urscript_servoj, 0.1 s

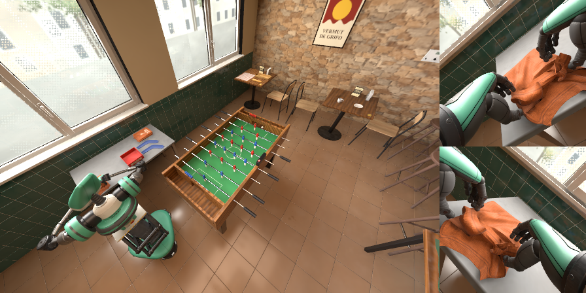R joints 76 45 -72 115 30 -60 60, 585 -55 45, 24 14 -96, 93 26 27, 44, tips 15 17 124, 21 76 125, 4 76 125, -13 77 122, -28 79 109. L joints 74 50 -71 119 28 -64 66, 574 92 41, 23 -11 -97, -96 15 -25, 44, tips 15 -17 124, 21 -76 125, 4 -76 125, -12 -76 121, -28 -79 110. Torso joints 154. Base. Camera -973 -214 1436, 42 -52 -74, -81 -58 -6
servoj([1.3191, 0.7919, -1.2563, 1.9993, 0.5160, -1.0452, 1.0471]) # right
rq_move(138) # right
set_thumb([0.015, 0.017, 0.124]) # right
set_index([0.021, 0.076, 0.125]) # right
set_middle([0.004, 0.076, 0.125]) # right
set_ring([-0.013, 0.077, 0.122]) # right
set_little([-0.028, 0.079, 0.109]) # right
servoj([1.2960, 0.8782, -1.2428, 2.0733, 0.4953, -1.1171, 1.1438]) # left
rq_move(138) # left
set_thumb([0.015, -0.017, 0.124]) # left
set_index([0.021, -0.076, 0.125]) # left
set_middle([0.004, -0.076, 0.125]) # left
set_ring([-0.012, -0.076, 0.121]) # left
set_little([-0.028, -0.079, 0.110]) # left
set_torso([0.154])
set_base([0.000, 0.000, 0.0000])

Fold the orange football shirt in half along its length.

servoj([1.3219, 0.7907, -1.2550, 1.9967, 0.5250, -1.0474, 1.0434]) # right
set_middle([0.004, -0.077, 0.125]) # left
set_ring([-0.012, -0.076, 0.122]) # left
set_base([0.000, 0.000, 0.0001])
